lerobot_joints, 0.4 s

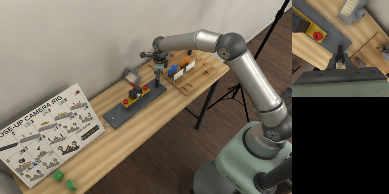R joints -8 45 -2 81 2 55 -40, 644 71 110, 0 0 -100, 71 -70 0, 24. Torso joints 577. Base. Camera 85 679 1060, 42 -39 -82, -67 -74 1
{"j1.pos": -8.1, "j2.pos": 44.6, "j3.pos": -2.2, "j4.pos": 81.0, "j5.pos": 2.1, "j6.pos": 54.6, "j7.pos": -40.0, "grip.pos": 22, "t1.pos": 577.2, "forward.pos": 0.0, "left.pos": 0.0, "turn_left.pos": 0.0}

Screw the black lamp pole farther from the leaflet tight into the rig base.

{"j1.pos": -15.5, "j2.pos": 45.7, "j3.pos": -14.0, "j4.pos": 80.5, "j5.pos": 12.1, "j6.pos": 55.7, "j7.pos": 5.7, "grip.pos": 10, "t1.pos": 577.2, "forward.pos": 0.0, "left.pos": -0.1, "turn_left.pos": 0.0}
